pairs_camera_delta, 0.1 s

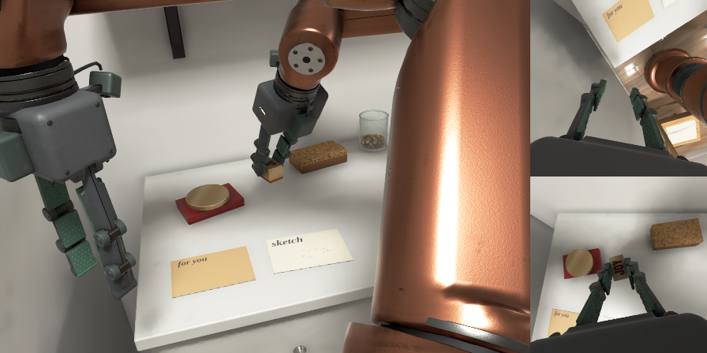R 8 -28 755, -19 55 81, 85 -32 42, 29. L -172 92 434, 8 87 49, 82 22 -53, 55. Camera 1282, -8 -87 -48

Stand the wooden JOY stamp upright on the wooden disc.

R: position x=-66 y=+9 z=-1 rotation rx=-0.3 ry=-10.0 rz=-4.7 grip=-9 | L: position x=+0 y=+0 z=+0 grip=-1
